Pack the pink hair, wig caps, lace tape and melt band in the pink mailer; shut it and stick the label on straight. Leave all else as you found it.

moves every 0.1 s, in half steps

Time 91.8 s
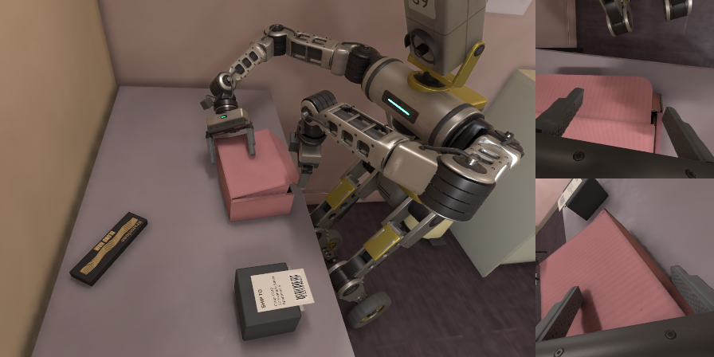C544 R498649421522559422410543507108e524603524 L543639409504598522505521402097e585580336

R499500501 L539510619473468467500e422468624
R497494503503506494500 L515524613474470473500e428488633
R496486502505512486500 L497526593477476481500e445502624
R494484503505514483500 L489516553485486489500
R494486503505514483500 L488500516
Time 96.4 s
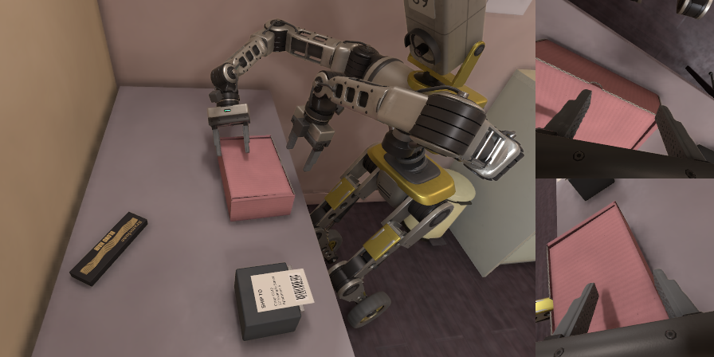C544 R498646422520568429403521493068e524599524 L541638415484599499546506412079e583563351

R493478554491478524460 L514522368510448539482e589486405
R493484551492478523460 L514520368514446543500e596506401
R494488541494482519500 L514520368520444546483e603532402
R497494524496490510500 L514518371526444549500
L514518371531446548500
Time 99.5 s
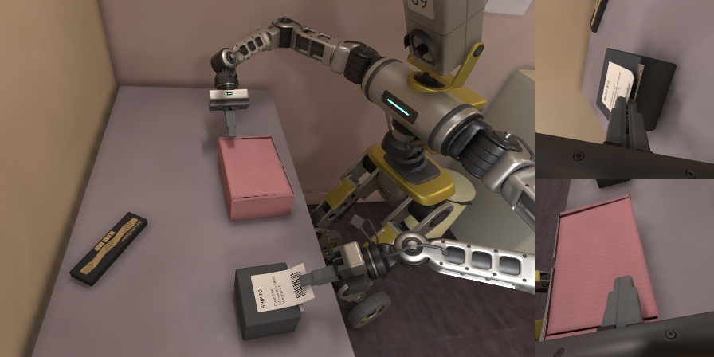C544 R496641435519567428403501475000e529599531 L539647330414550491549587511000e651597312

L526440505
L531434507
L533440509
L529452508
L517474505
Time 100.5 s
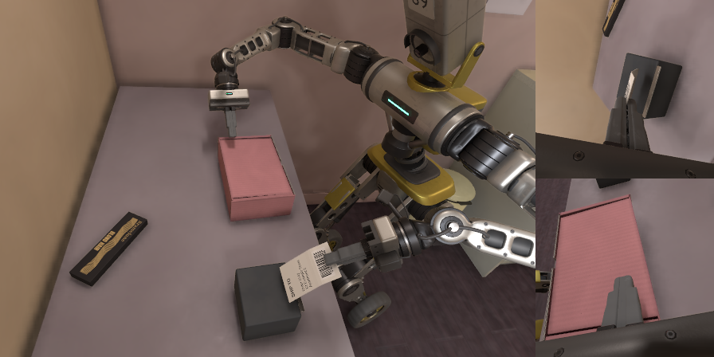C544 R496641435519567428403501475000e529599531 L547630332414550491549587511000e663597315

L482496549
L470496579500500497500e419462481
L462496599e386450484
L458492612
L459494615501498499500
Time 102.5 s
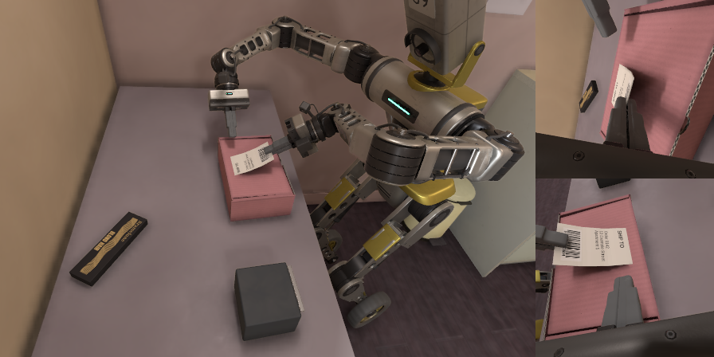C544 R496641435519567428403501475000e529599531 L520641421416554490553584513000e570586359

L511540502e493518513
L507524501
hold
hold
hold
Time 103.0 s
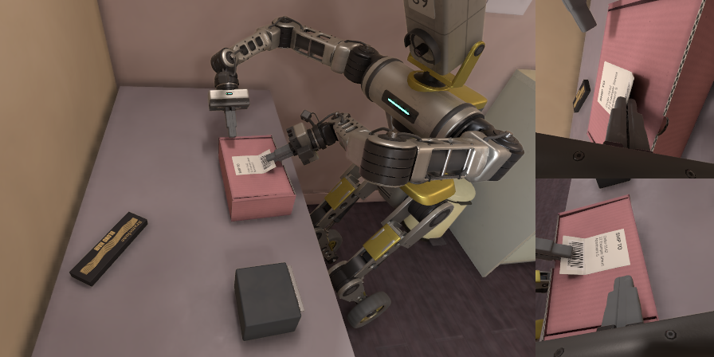C544 R496641435519567428403501475000e529599531 L521647421416554490553584513000e569589360

R508502480
R518506457
R529510434500502500500
R531514423500504500500
R528522435500504500500
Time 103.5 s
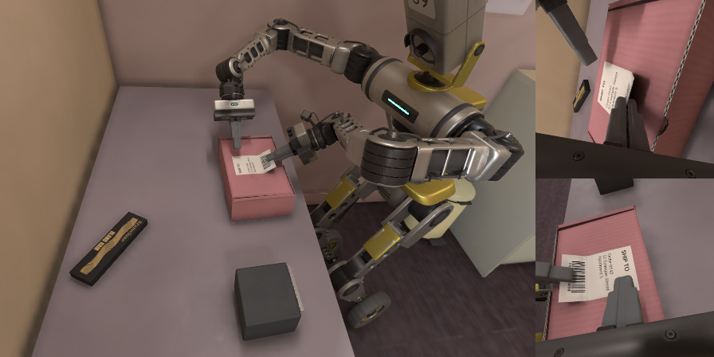C544 R500642425519567428403501476000e525599525 L521647421416554490553584512000e569589360

R518528457
R508530480
R501528496 L500500500500500500514
R499516501 L500496500
L500492500
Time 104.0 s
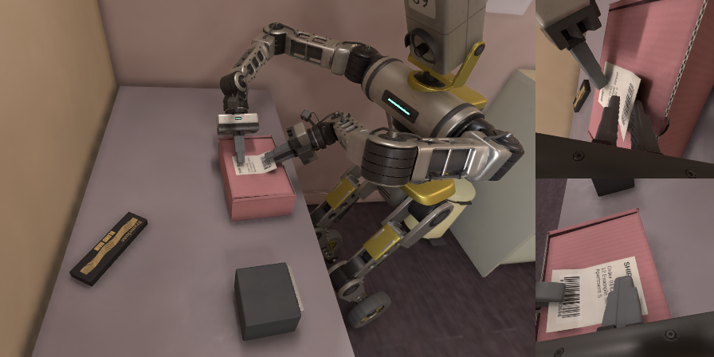C544 R503648416517566427403501477000e523601522 L521647421416554490553584513014e569589360

L500492500
L504494501
L520486502
R503512503 L531470502500500500503
R516508507 L524438495501500496500
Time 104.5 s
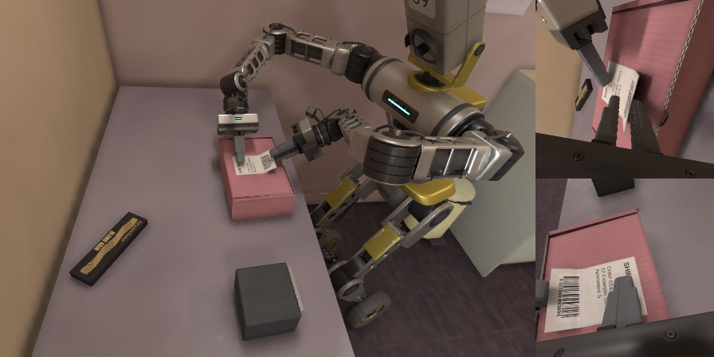C544 R503648416517566427403501477000e523601522 L525642421416554490553584512017e569587359

R531504510e508488515 L509416478502500489515
R543508513 L501422443505500474500
R544514511 L499438414509500462508
R530516509 L499456417510500463500
L499472439509500473500
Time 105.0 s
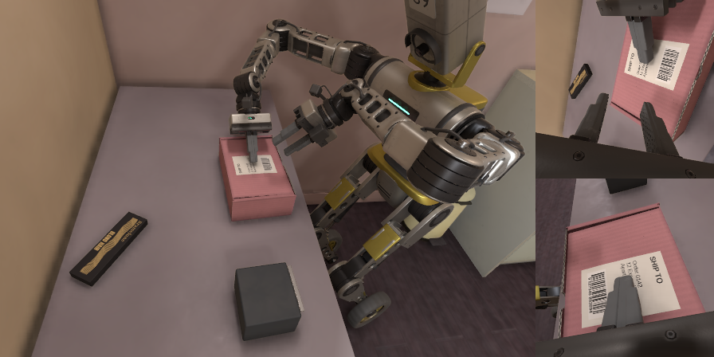C544 R512648418517566427403500477000e525600526 L526624406431573494571568517040e583576341

L499488469504500484500
hold
hold
R504514504
R516510507
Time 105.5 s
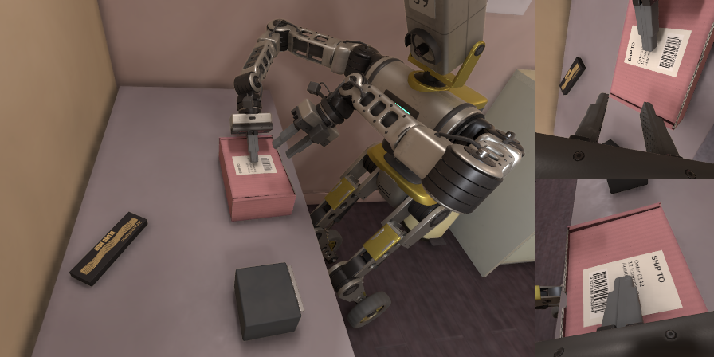C544 R513648419517566427403501477000e526600526 L527623402437577495576563518040e586576337

R530506509
R541508511
R544512511
R530512509
hold
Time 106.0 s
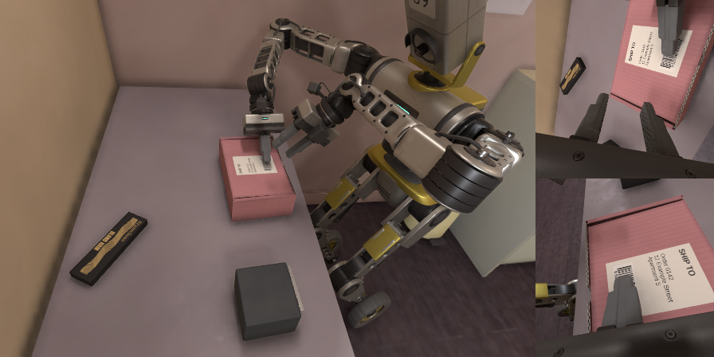C544 R522648421517566427403501477000e528600530 L526623402436577495575563518040e586576337

hold
hold
R499490507
R496470516503500500517
R490446537
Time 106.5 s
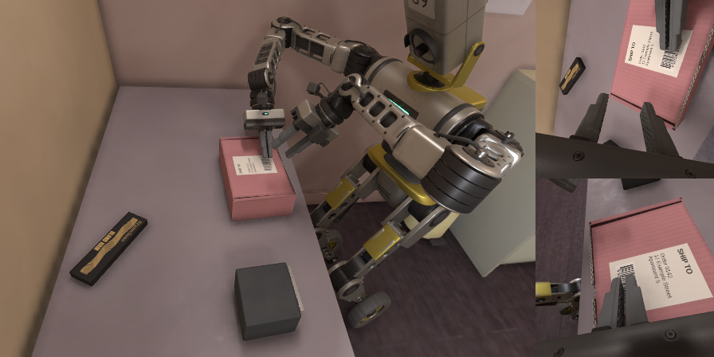C544 R521644423517567428403501477017e529599531 L526623402437577495576563518040e586576337

R487438564500500500528
R481442578
R481450578500500500507
R485462563
R490472543
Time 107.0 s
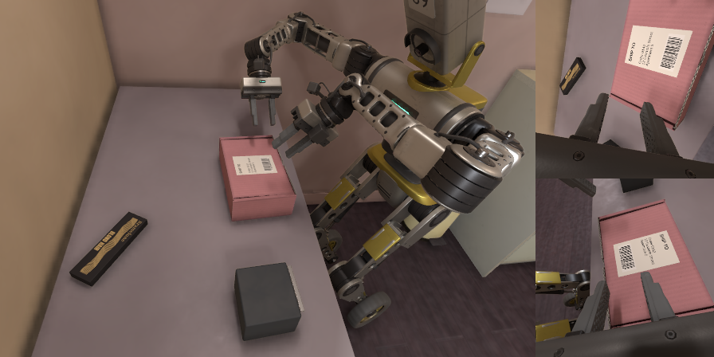C544 R517631441517567428402501478040e542598544 L526623402437577495575563518040e586576337

R494486521
hold
hold
hold
hold
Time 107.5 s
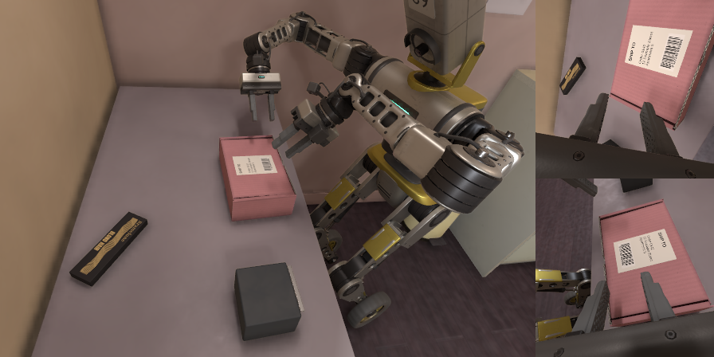C544 R517630443517567428403501478040e544598545 L526623402437577495575563518040e586576337

hold
hold
hold
hold
hold
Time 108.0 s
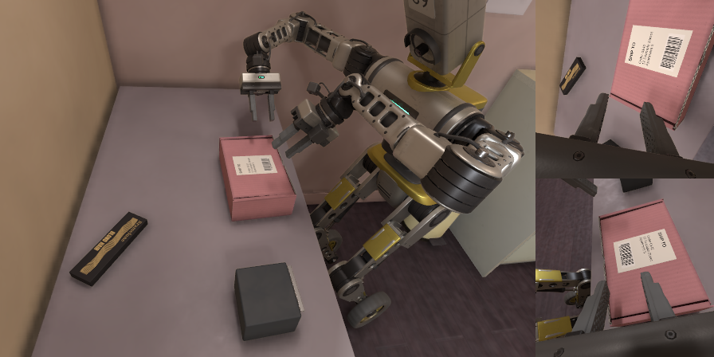C544 R517630443517567428403501478040e544598545 L526623402437577495575563518040e586576337

done
